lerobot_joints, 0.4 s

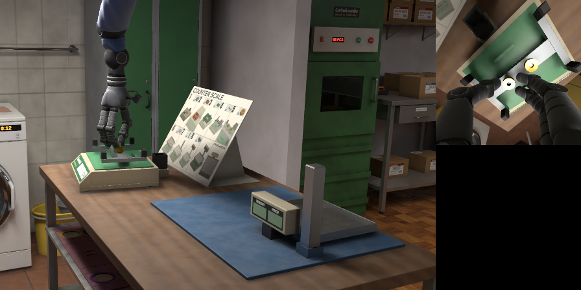R joints 100 -4 -125 89 -55 11 -31, 711 186 119, -1 0 -100, -83 -56 0, 29, tips 0 -26 176, 15 25 178, -15 25 178. Torso joints 893. Base. Camera 44 -1461 493, 53 82 -21, 85 -53 3
{"j1.pos": 99.7, "j2.pos": -3.9, "j3.pos": -124.5, "j4.pos": 88.6, "j5.pos": -55.0, "j6.pos": 10.5, "j7.pos": -31.0, "grip.pos": 19, "thumb_x.pos": 0.0, "thumb_y.pos": -26.4, "thumb_z.pos": 176.5, "index_x.pos": 15.2, "index_y.pos": 25.0, "index_z.pos": 178.3, "middle_x.pos": -15.2, "middle_y.pos": 25.2, "middle_z.pos": 178.0, "t1.pos": 893.2, "forward.pos": 0.0, "left.pos": 0.0, "turn_left.pos": 0.0}

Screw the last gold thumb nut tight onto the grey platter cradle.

{"j1.pos": 105.2, "j2.pos": -7.8, "j3.pos": -132.9, "j4.pos": 90.1, "j5.pos": -44.5, "j6.pos": 15.0, "j7.pos": -75.6, "grip.pos": 19, "thumb_x.pos": 0.0, "thumb_y.pos": -26.4, "thumb_z.pos": 176.5, "index_x.pos": 15.2, "index_y.pos": 24.8, "index_z.pos": 178.3, "middle_x.pos": -15.2, "middle_y.pos": 25.7, "middle_z.pos": 178.0, "t1.pos": 892.8, "forward.pos": 0.0, "left.pos": -0.1, "turn_left.pos": 0.0}
